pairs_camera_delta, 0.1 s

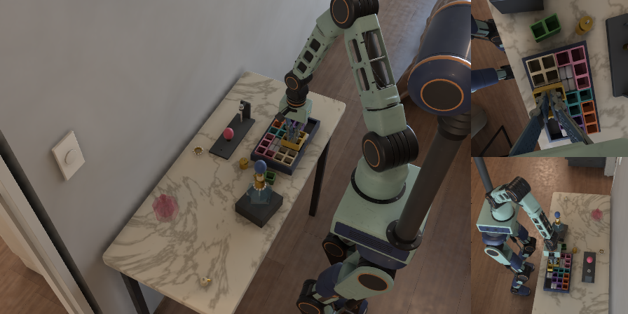R 200 -65 1761, 2 64 77, -88 -35 31, 6. Base. Camera 1395, -2 -64 -77

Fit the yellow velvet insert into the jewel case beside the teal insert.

position x=+0 y=+3 z=+4 rotation rx=+0.1 ry=-0.1 rz=+0.1 grip=-6 | base forward=+0 left=+0 turn_left=+0.0
